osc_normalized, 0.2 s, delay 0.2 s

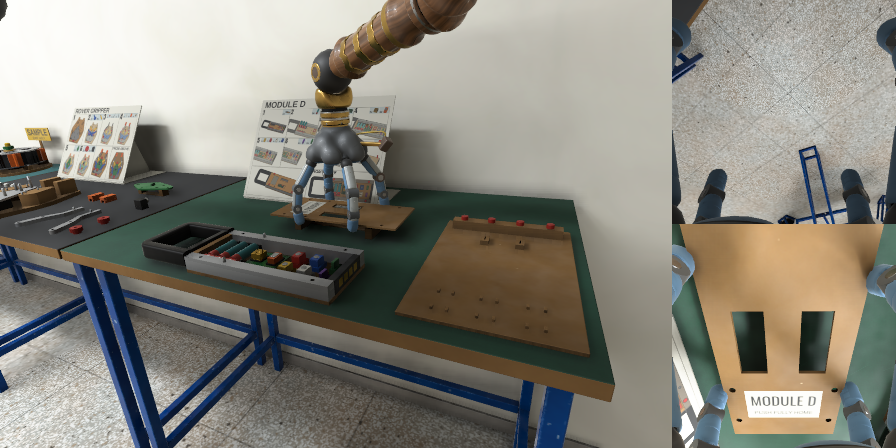R 702 -124 38, 0 0 -100, -68 73 0, 181, tips 0 -106 180, 95 7 181, 9 94 181, -98 -7 180. L 250 868 216, 0 0 -100, 0 -100 0, 195, tips 0 110 179, 110 0 179, 0 -110 179, -110 0 179. Base. Camera -25 -467 306, 84 41 -35, 42 -91 -6

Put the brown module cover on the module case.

[-0.254, -0.026, 0.022, 0.000, 0.000, 0.000, -0.70, 0.006, -0.003, -0.001, 0.000, 0.000, 0.000, -0.013, 0.006, -0.006, 0.006, 0.007, 0.000, -0.002, 0.000, 0.001, 0.000, 0.000, 0.000, -1.00, 0.000, 0.000, 0.000, 0.000, 0.000, 0.000, 0.000, 0.000, 0.000, 0.000, 0.000, 0.000, 0.000, 0.000, 0.000]
